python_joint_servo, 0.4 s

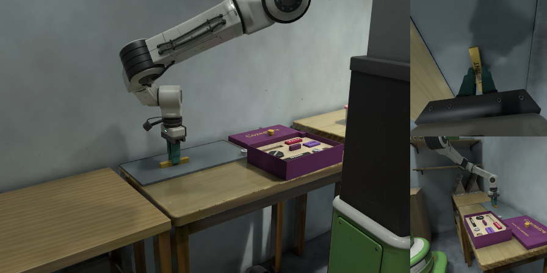R joints -73 70 116 86 -69 -64 57, 721 175 29, 0 0 -100, 99 17 0, 17. Torso joints 484. Base. Camera -523 523 535, 89 -33 -31, -36 -93 -2
arm.servo_j([-1.268, 1.215, 2.025, 1.504, -1.208, -1.120, 0.998])
arm.gripper.move(0.017)
torso.move(0.484)
base.move(0.000, 0.000, 0.000)

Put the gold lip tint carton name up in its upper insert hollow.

arm.servo_j([-1.267, 1.260, 2.024, 1.571, -1.228, -1.139, 0.949])
arm.gripper.move(0.014)
